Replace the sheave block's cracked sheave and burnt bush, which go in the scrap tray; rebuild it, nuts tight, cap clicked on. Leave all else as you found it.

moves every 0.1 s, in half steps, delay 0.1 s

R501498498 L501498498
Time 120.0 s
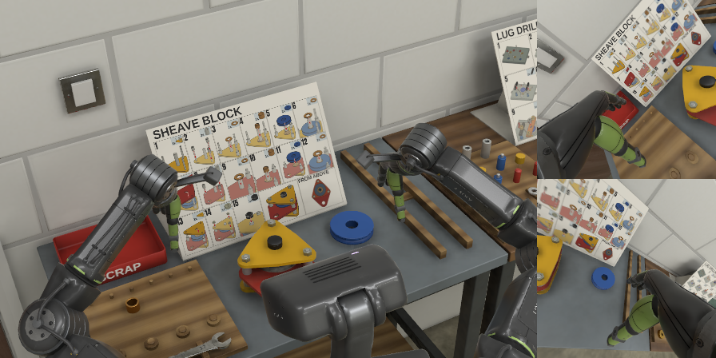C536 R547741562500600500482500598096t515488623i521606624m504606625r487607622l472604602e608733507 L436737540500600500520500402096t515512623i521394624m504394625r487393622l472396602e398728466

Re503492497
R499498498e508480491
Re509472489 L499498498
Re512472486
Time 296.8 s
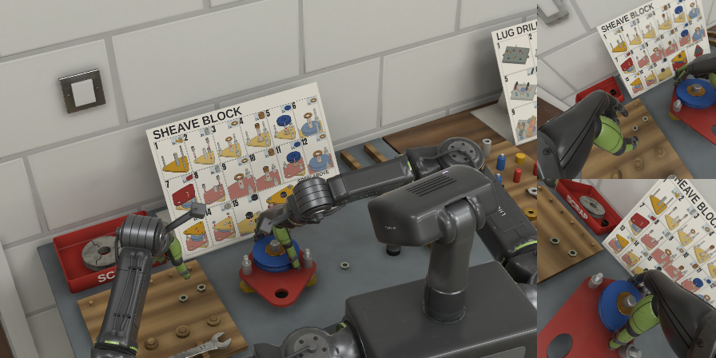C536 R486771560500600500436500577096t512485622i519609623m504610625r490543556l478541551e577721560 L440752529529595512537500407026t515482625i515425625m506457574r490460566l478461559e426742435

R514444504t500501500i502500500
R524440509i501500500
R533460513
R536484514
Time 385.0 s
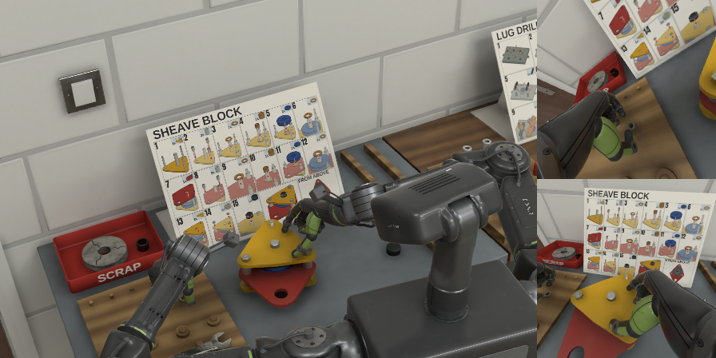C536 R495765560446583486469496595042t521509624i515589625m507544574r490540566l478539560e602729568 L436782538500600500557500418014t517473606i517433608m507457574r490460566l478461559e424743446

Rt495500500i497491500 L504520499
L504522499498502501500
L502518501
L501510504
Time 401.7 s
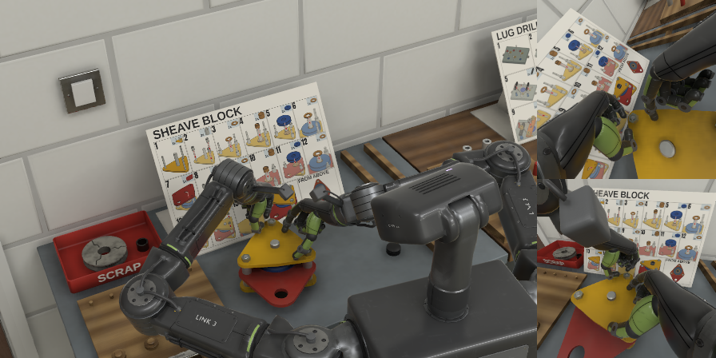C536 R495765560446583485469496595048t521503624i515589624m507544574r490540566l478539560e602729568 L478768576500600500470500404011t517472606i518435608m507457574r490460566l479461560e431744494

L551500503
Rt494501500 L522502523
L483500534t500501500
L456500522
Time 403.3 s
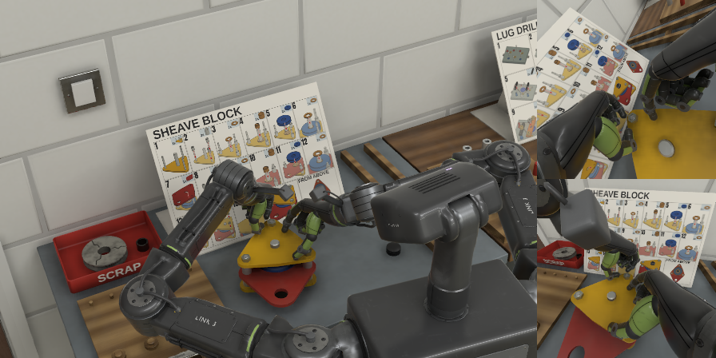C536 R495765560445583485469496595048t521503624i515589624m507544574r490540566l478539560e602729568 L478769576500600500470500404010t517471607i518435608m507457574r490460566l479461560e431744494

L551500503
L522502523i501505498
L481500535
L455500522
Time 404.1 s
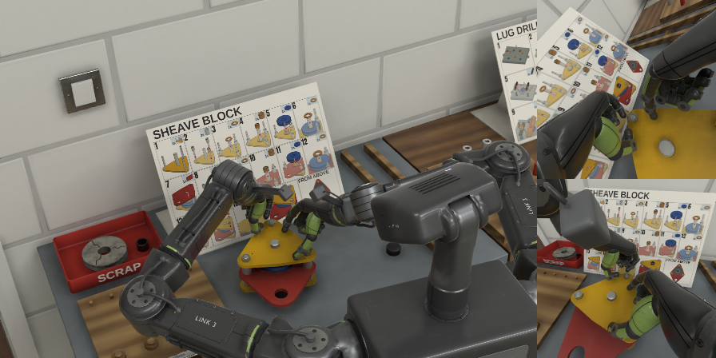C536 R495765560446583485469496595048t521503624i515589624m507544574r490540566l478539560e602729568 L479769575500600500470500404010t517471607i518434607m507457574r490460566l479461560e431744493

L551502503i500503500
Rt495503500 L522500523i501505499
L481498533i500502500e505494511
L455500522e495498491
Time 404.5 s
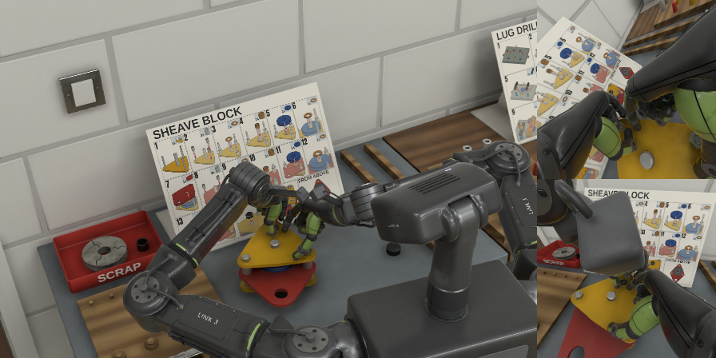C536 R495765560445583485469496595048t522503624i515590624m507544574r490540566l478539560e602729568 L486769576500600500470500405010t517471606i517435608m507457574r490460566l479461560e433744497

Rt494503500 L448502501i500499500e485500473
L478504482
Rt494503500i495495500 L518502469
Ri495495500 L545500482
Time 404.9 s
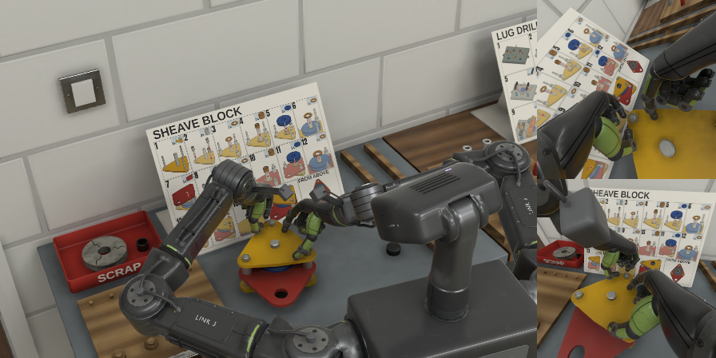C536 R495765560446583485469496595048t522503623i515590624m507544574r490540566l478539560e602729568 L478769576500600500470500404011t517471607i518435608m507457574r490460566l479461560e431744494

Rt495504500 L551500501i500503499
Rt495505500 L520502511i501506498
L479500515
Ri496494500 L474502510
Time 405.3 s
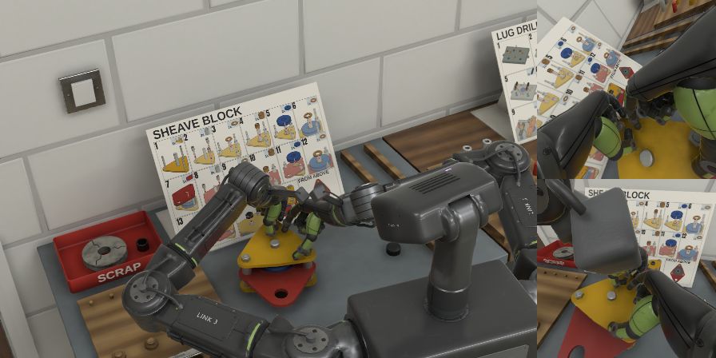C536 R495765560445583485468496595048t522504623i515590624m507544574r490540566l478539560e602729568 L484769575500600500470500404010t517471606i517435608m507457574r490460566l479461560e432744496

Ri496494501 L489500505
Rt495505501 Li500499500
Rt495506501i496493501
Rt495506500
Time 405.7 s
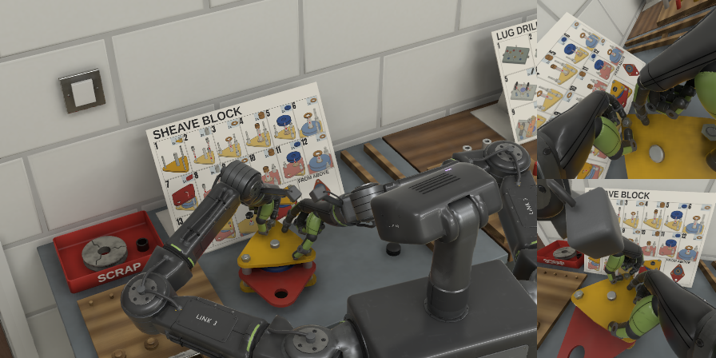C536 R495765560445583486469496595047t522504623i515590624m507544574r490540566l478539560e602729568 L482769576500600500470500404010t517471607i518435607m507457574r490460566l479461560e432744495

Lt500501500
Li500501500
hold
Rt495505500
hold
Ri496493500 L499502504
Rt494506501
hold
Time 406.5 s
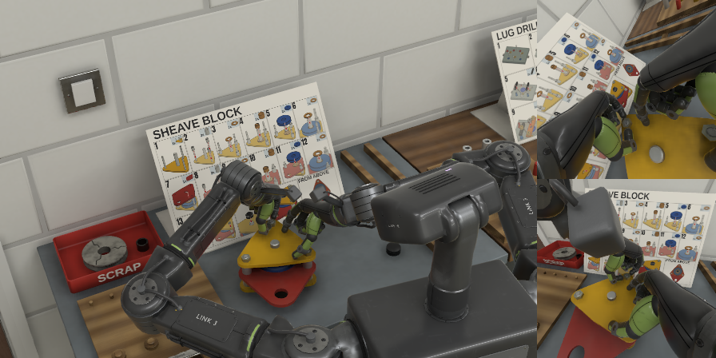C536 R495765560445583486469496595046t522506623i515590624m507544574r490540566l478539560e602729568 L482769576500600500470500405011t517472607i518435607m507457574r490460566l479461560e432744495

hold
L499502504i500499500
L499502504499492498500
L501502502499458498500
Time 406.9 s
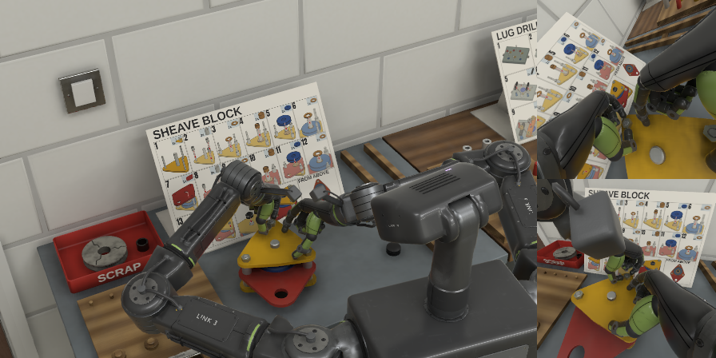C536 R495765560446583485468496595045t522506624i515590624m507544574r490540566l478539560e602729568 L482769577500600500471500404011t517472607i518434608m507457574r490460566l479461560e432744496

Ri496493499 L500502500498426501500
Rt494505499 L500500500501442502500
hold
hold
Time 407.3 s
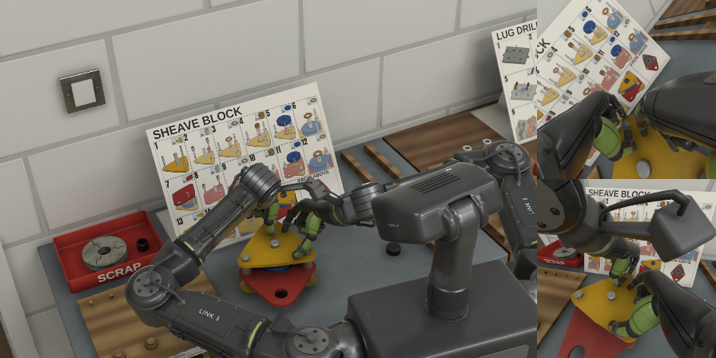C536 R495765560446583485468497595046t522506624i515590623m507544574r490540566l478539560e602729568 L482769576500600500508500400011t517472607i518434607m507457574r490460566l479461560e433742498

R501536498
Ri496492501 Lt500495500i500504501
Rt495505500
Li500505500
Lt501502500i501505500
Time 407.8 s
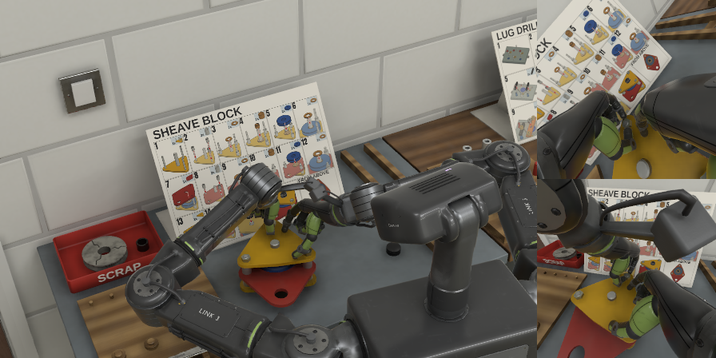C536 R495765560446583485469496595045t521506623i515590624m507544574r490540566l478539560e602729568 L482769576500600500508500400007t517469607i518437608m507457574r490460566l479461560e434742498

Rt496505501 L499502502i501505500
Rt496506501 Lt501494496i501507496m500500499r500500499l500500499
Lt501485492i502513491m500500497r500500497l501500497
Lt502479489i504518487
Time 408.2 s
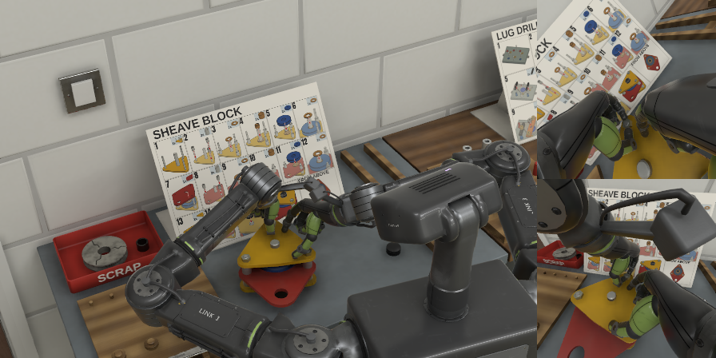C536 R495765560446583485469496595045t522506624i515589624m507544574r490540566l478539560e602729568 L482769576500600500508500400005t518469606i518441608m507457574r490460565l478461559e434742498

Lt501484492i503514491m500500497r500500497l501499497
Ri496492501 Lt502483492i504516491m500500497r500500497l501499497
Rt495505500 L499500502500502500500t503482490i504518489m500500497
L499500502500514500500t503480489i504520487m500500497r500500497l500500498
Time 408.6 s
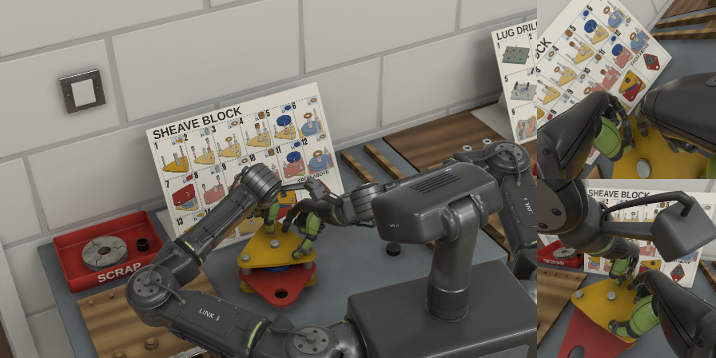C536 R495765560446583485469496595044t522507624i515589624m507544574r490540566l478539560e602729568 L482769576500600500508500400004t517468606i518440608m507456570r490460561l479460555e434742498

Rt495504500i496492500 L497502503499528498500t503481489i504519488m500500497r500500497l500500498
L497502503500534500500t502486492i503515491m500500497l500500498
Rt495503500 L499502502500536500500t502487493i503514492m500500497r500499497l500499498e492500488
L499502502500536500500t502485492i503516490m500500497
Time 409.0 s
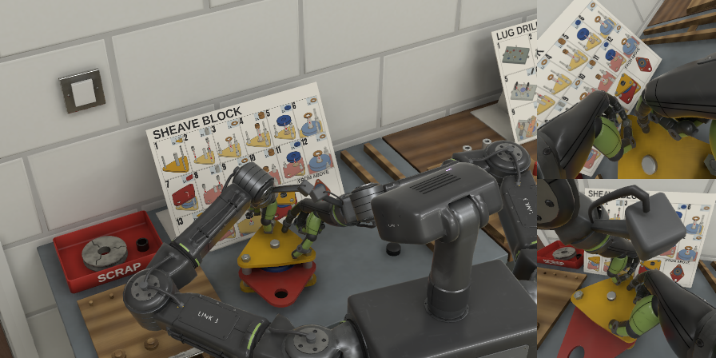C536 R495765560445583486469496595044t522507624i515589624m507544574r490540566l478539560e602729568 L482769576500600500492500400004t518468606i519440608m507456566r490460559l479460553e433743497

L501502502500536500500t501483490i502518488l500499499
L501502502500536500500t501481489i502520487m500499498r499498499l500499499
L499502502499536498500t502480488i505520486
L499502502500536500500
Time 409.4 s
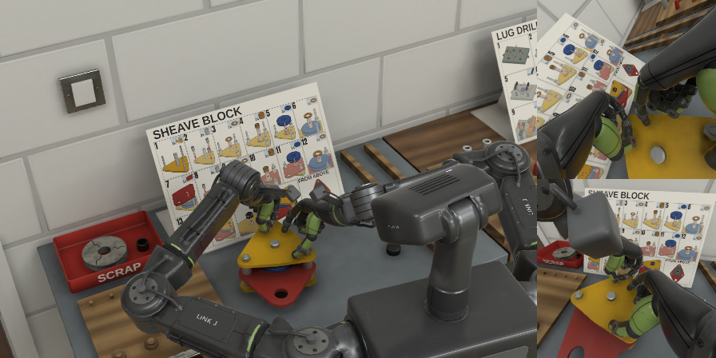C536 R495765560445583486469496595044t522507624i515589624m507544574r490540566l478539560e602729568 L482769577500600500463500407005t519468607i518440608m507456563r490458556l478459551e432744495

Rt495503500 L499502502500536500500t501480488m500499500r500499499
L501502502500526500500
Ri497493499 L501502502500518500500
L501502502500514500500
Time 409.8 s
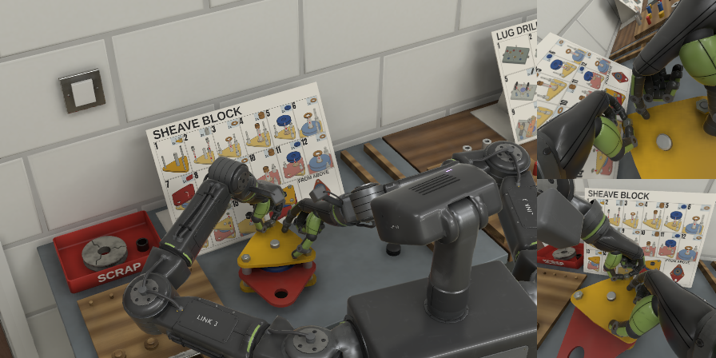C536 R495765560445583486469496595044t522507624i515589624m507544574r490540566l478539560e602729568 L482769577500600500445500416005t521468607i518440608m507455563r490457556l478458551e433745496

L501502502500512500500
Ri496493500 L501502502500512500500
L501502502500514500500
L501502502499514498500
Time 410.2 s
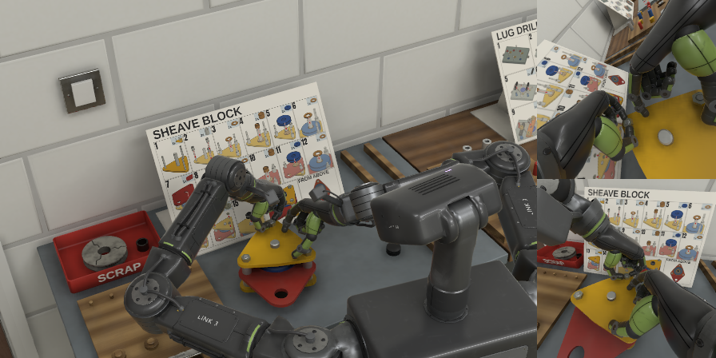C536 R495765560446583485469497595044t522507623i515589623m507544574r490540566l478539560e602729568 L482769577500600500438500422006t522468607i518440608m507455563r490457556l478458551e433746497

Rt495503500 L500502500500512500500t497479488
Ri496493501 L502502499500512500500
L502502499498514501500
L502502501498514501500
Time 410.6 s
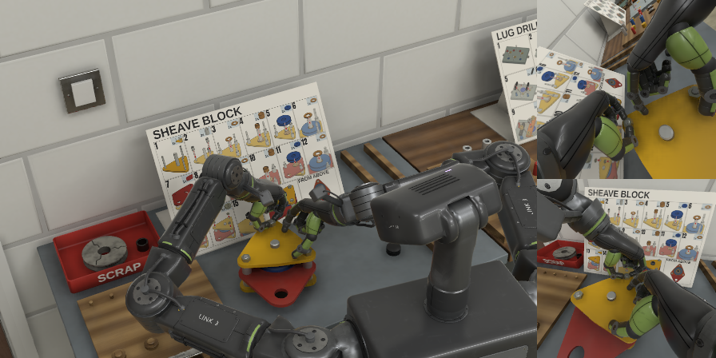C536 R495765560446583485469496595044t522507623i515589624m507544574r490540566l478539560e602729568 L482769577501600501431501428006t521468607i518440608m507455563r490457556l478458551e434746499

Ri496493501 L502502499500514500500
L502502499500512500500
L502502499498512501500
L502502499498514501500
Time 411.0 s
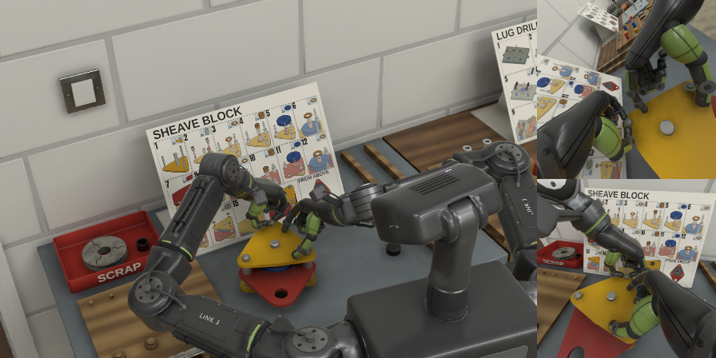C536 R495765560445583486469496595044t522506623i515589624m507544574r490540566l478539560e602729568 L482769578501600500425501434005t518468607i518440608m507455563r490457556l478458551e435747500

L504500499500514500500e504496507
L504500499500514500500
L504502499500514500500
Ri496495500 L503502497500522500500
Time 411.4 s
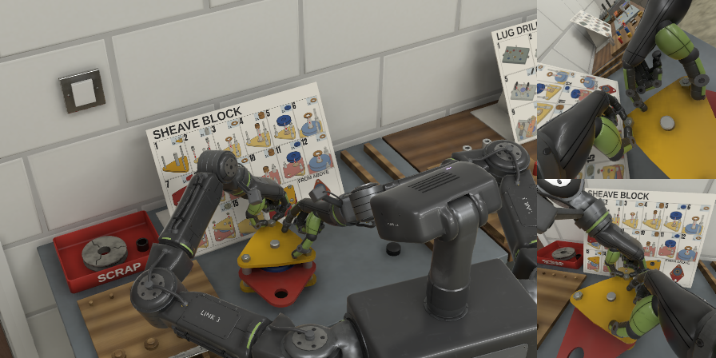C536 R495765560445583486469496595044t521506623i515588624m507544574r490540566l478539560e601728568 L482769578501600500419501441005t518467607i518440608m507455563r490457556l478458551e435746501

L505500496498530501500
L505500494498522501500
Ri495496500
Rt495504501
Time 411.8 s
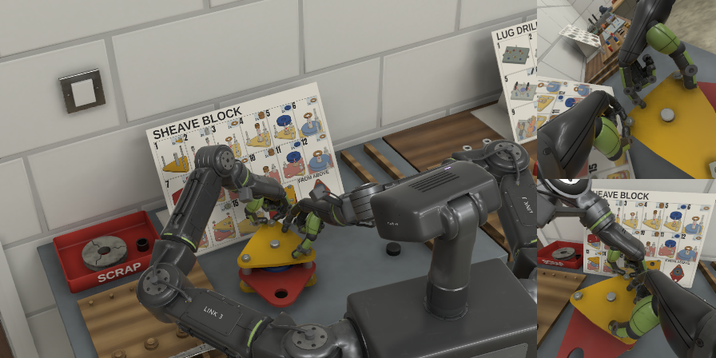C536 R495765560445583486469496595044t522506623i515588624m507544574r490540566l478539560e601728568 L482769578501600500411501454002t515465606i518441608m507455563r490457556l478458551e437747504

Ri495497500
Rt495504501
hold
Ri495497500 Lt503487493i504516490
Rt495503500 L506500492t501495498i501506497
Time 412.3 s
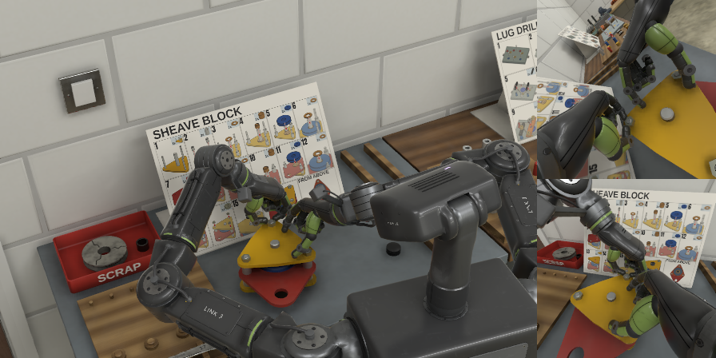C536 R495765560445583485469496595044t522507624i515588624m507544574r490540566l478539560e602728568 L482769578501600500411501454002t515465606i518441608m507455563r490457556l478458551e437747504

Ri496498500 L505500490t500501500i500499500
Lt500504501i500497500
Lt500506501i499495499
Rt495502500 Lt502507500i500494499m500501505r500500503l500501504
L500500500500494500500i499495499m500502507r500501503l500501503
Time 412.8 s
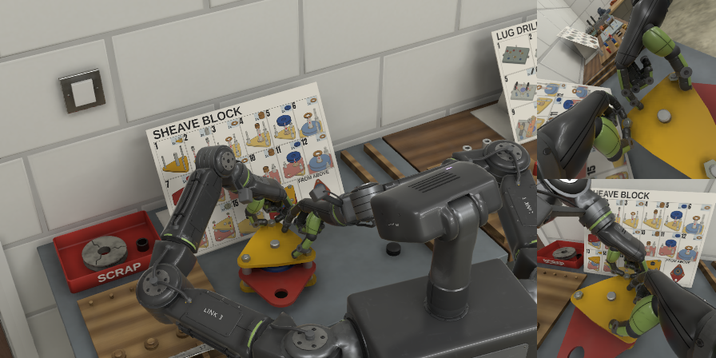C536 R495765560446583485469496595043t522508624i515590624m507544574r490540566l478539560e602729568 L482769577501600500411500455009t515470607i518436608m507455563r490457556l478458551e437747504

Rt494500500 L499500502500466500500t502502499i500498500m500502507r500502507l501502506
L498500501500438500500t501499500i500501500m499500506r500501503l500500503
Rt494500500 L498500499500424500500m499500504r500500502l500500503e476486461
L498500499500420500500m500500503r500500502l500500502
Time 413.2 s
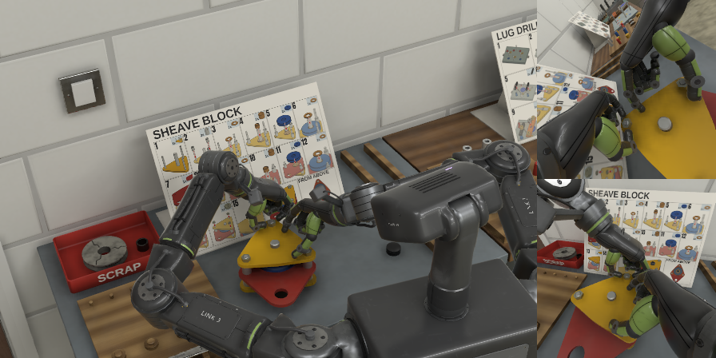C536 R495765560446583485469496595043t522508624i515589624m507544574r490540566l478539560e602729568 L482769577500600500428500430013t517473606i517433607m506457572r490459561l478460556e433746498

L498500501498420501500m500500502
Rt494499500 L498500501498420501500r500500502
L501500502500420500500r500500502l501500501
Ri495497500 L500500500500424500500r500500502
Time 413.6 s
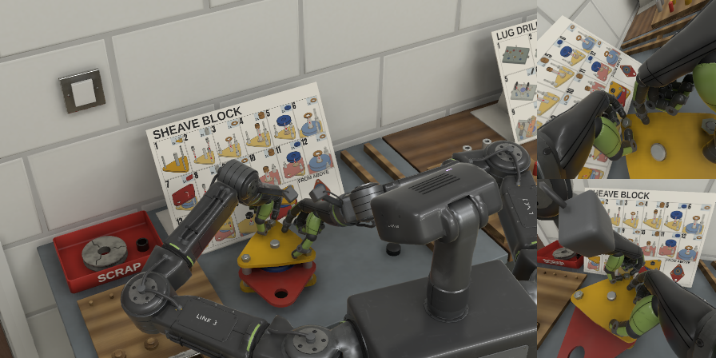C536 R495765560446583485469496595043t521508623i515589624m507544574r490540566l478539560e602729568 L482769576500600499479500402011t517472607i517434607m506457574r490459564l478460558e432742496

Rt494499500i496497499 L501500502500452500500
L499500502500482500500r500501501l500501501
Rt494498500
hold
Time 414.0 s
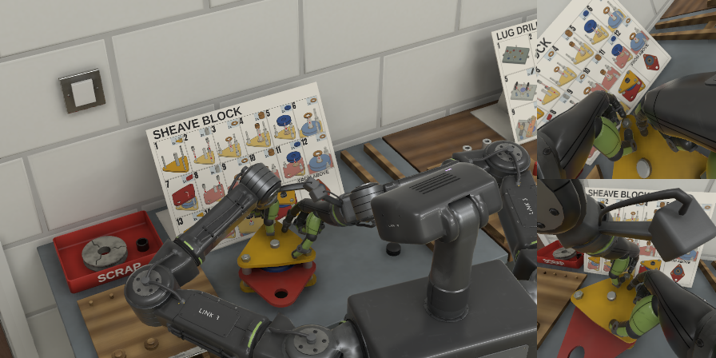C536 R495765560446583485469496595044t522508623i515590623m507544574r490540566l478539560e602729568 L482769576501600500508500400011t517472607i517434608m506457574r490459565l479461559e433742498

hold
Ri495496501
hold
L502500499
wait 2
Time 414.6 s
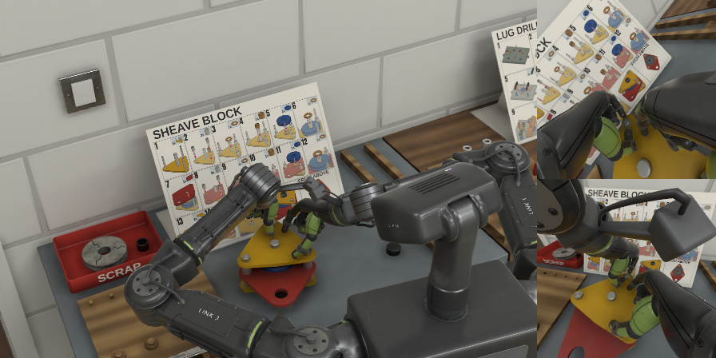C536 R495765560446583485469496595044t521507623i515589624m507544574r490540566l478539560e602729568 L482769576501600500508500400011t517472607i517434608m506457574r490460566l479461560e433741498

Ri496497501
hold
L501500502500508500500t500495499i500505500
Rt495498500 L501500502500522500500
L501500502500534500500t500496500
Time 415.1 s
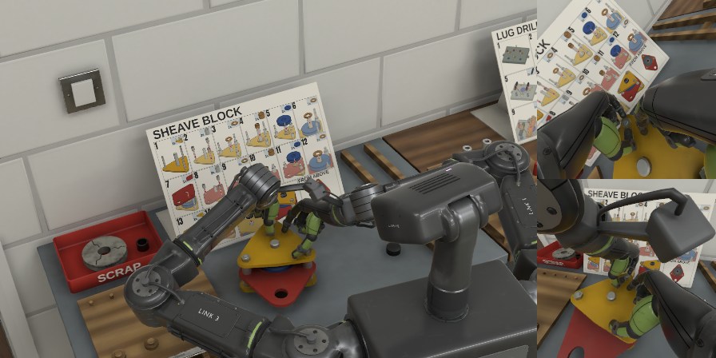C536 R495765560445583486469496595044t521507623i515589625m507544574r490540566l478539560e601729568 L482769576500600500504500400008t517470606i518436608m506457574r490460566l479461560e433742498

L501502502500538500500i500499500e492502488
Ri496498500 L499500502500536500500t501499499i501504498
L499500502500534500500t501491495i502512494m500500497r500499498l500499498
L499500504499534498500t502484490i504519489r500500497l501500497
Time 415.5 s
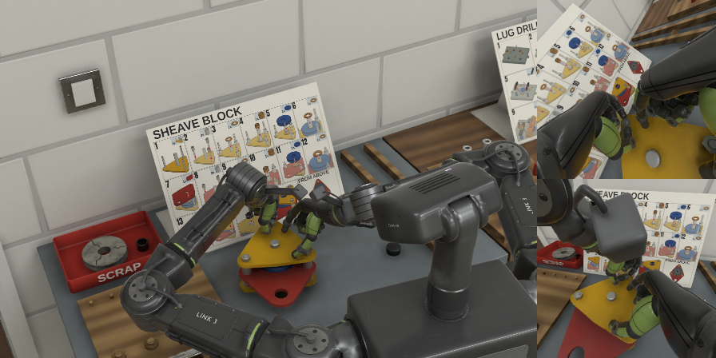C536 R495765560445583486469495595044t521507623i515589625m507544574r490540566l478539560e601729568 L482769576500600500477500403005t518467606i518437608m506457574r490460566l479461560e432742495

Rt494497500 L499500504499534498500t502483490i504519488m500500497r500500497l501499497
Ri495498499 L501500502500536500500t501485492i504517491m500500497r500500497l501499497
L502500501500536500500t499489495i502513494m500500497r500500497
L503500503500534500500t498493496i502510495m500500497r500500497l500500498
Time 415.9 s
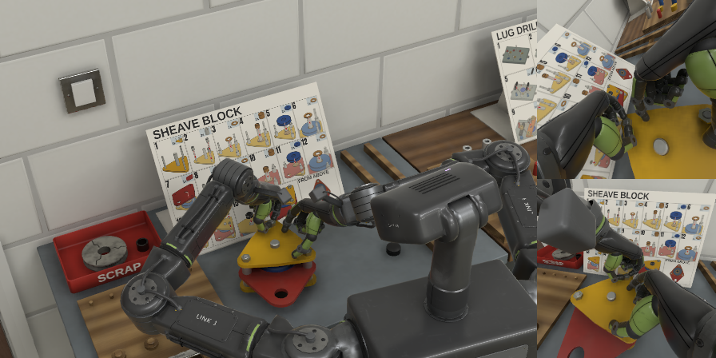C536 R495765560445583486469496595044t521507623i515589624m507544574r490540566l478539560e601729568 L482769576500600500453500412003t520466606i518439608m506457570r490460562l479460556e432744495

Rt494497501 L503502503500534500500t498491495i503512494m500500497r500500497l500500498
Ri496498500 L501502502500534500500t498488493i503514492m500500497l500500498
L501502502500534500500t498485492i503516491m500500497r500499497l500499498
Rt494496500 L499502502500530500500t498483491i503518489m500500497l500499498
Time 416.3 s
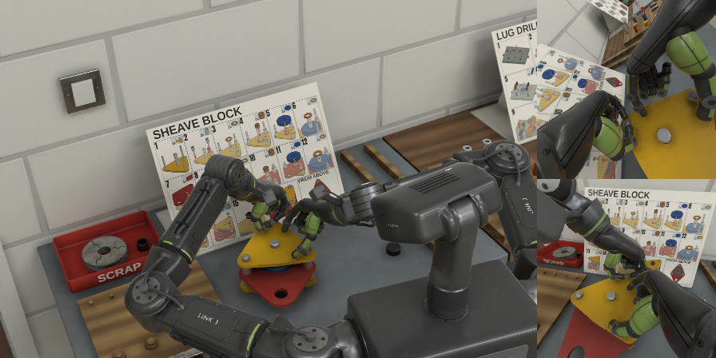C536 R495765560446583485468497595044t522507624i515589624m507544574r490540566l478539560e602729568 L482769577500600500430500428005t521468606i519439608m506457565r490460558l479460553e434746498

L499502502500522500500t498481489i504519487m500499498
Rt494495500 L499502502500514500500t498480488i504520486r499499499l500499499e504498507
L499502502500512500500m500499499l500499499
Rt494494500i495498501 L499502502500512500500r500498499
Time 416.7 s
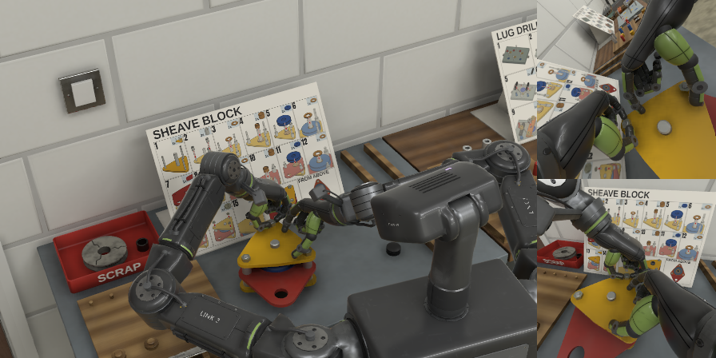C536 R495765560446583485469497595044t522507624i515589624m507544574r490540566l478539560e602728568 L482769577500600500422500438005t522467606i518439608m506456563r490458556l478458551e435746500

Ri495499501 L499502502500512500500
Rt493494500 L499502502500510500500
hold
Rt493494499
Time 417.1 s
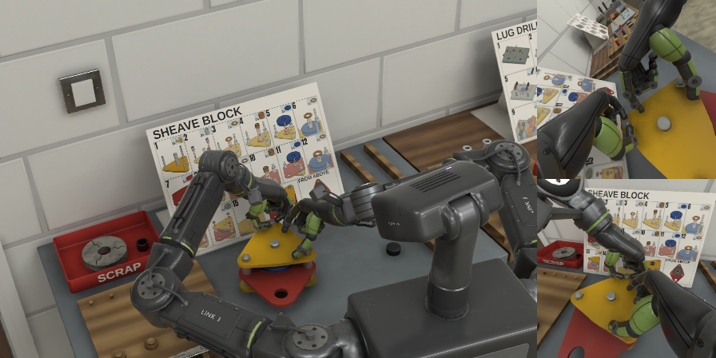C536 R495765560445583486469496595044t521506624i515589625m507544574r490540566l478539560e602728568 L483769576500600500418500443005t522467606i518439608m506455563r490457556l478458551e435746501

hold
Rt493493499i495500499
Lt496480488i505521486r499500500
hold
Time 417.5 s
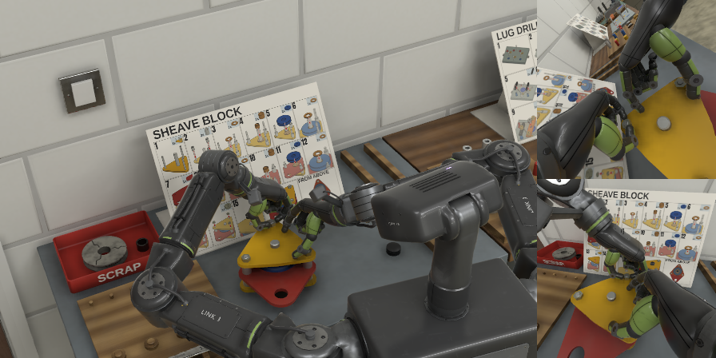C536 R495765560445583486469496595046t521505623i515589624m507544574r490540566l478539560e601728568 L483769576500600500418500443005t522467606i518439608m506455563r490457556l478458551e435746501

Rt493493500
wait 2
Rt493494499 L499500502
Rt490494499
Rt493494499
Lt495480487i505521485
Rt493496500
Rt492497500
Rt493498500 L499500502
Rt491498499
